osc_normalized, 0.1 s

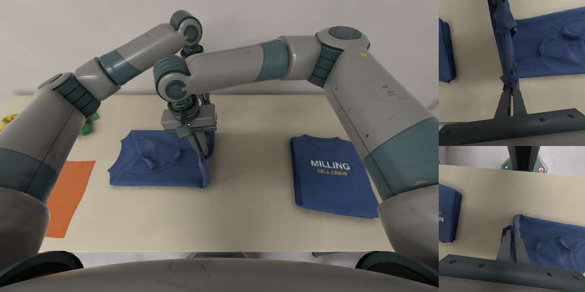R 439 53 1015, 0 -15 -99, 0 99 -15, 8. L 658 51 1014, 0 -15 -99, 0 99 -15, 6. Base. Head 0 55. Camera 129 1 1488, 57 0 -82, 0 -100 0

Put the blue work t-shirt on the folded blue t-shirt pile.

[-0.001, 0.053, 0.037, -0.009, 0.000, 0.001, 0.90, -0.001, 0.051, 0.036, -0.012, -0.003, 0.000, 0.90, 0.000, 0.000, 0.000, 0.000, 0.000]
